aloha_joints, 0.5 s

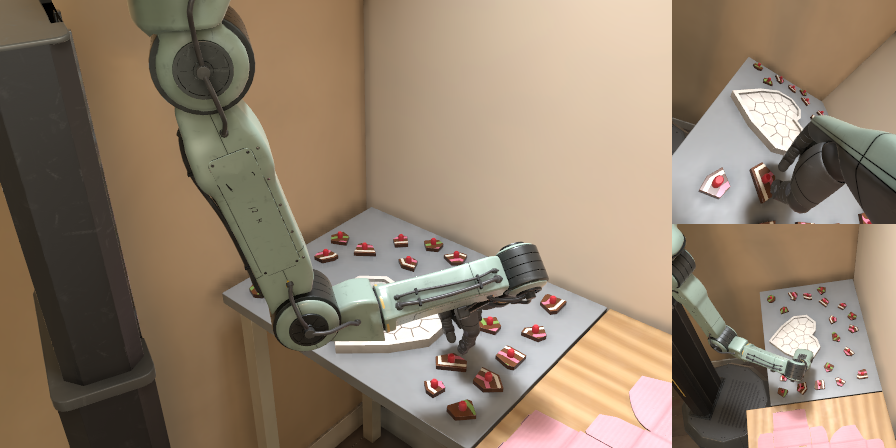R joints 14 8 90 38 -105 -96, 488 16 856, 0 0 -100, 0 100 0, 6, tips 20 38 148, 21 73 149, 8 53 88, -13 48 78. Torso joints 753. Camera -115 -803 1719, 35 78 -52, 90 -43 -4
[0.249, 0.147, 1.577, 0.656, -1.840, -1.676, 0.05, 0.020, 0.038, 0.148, 0.021, 0.073, 0.149, 0.008, 0.053, 0.088, -0.013, 0.048, 0.078, 0.753]

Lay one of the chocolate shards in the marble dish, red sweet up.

[0.253, 0.127, 1.568, 0.651, -1.818, -1.697, 0.09, 0.019, 0.037, 0.149, 0.021, 0.076, 0.150, 0.008, 0.052, 0.090, -0.013, 0.049, 0.079, 0.753]
